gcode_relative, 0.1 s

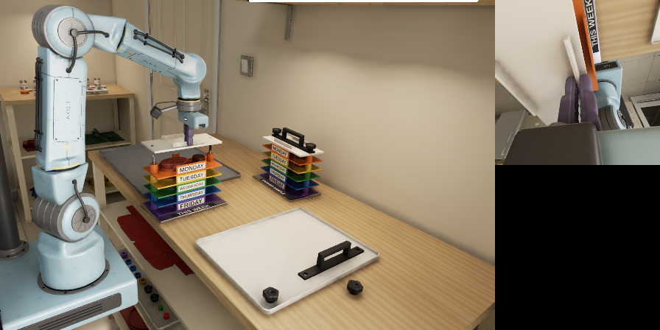R 407 45 219, 0 0 -100, -1 -100 0, 3. Base. Camera -85 -870 546, 57 74 -36, 80 -60 6

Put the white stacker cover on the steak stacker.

G91 G1 X0.1 Y-1.2 Z-0.8 A0.0 B0.0 C0.0 S0.0
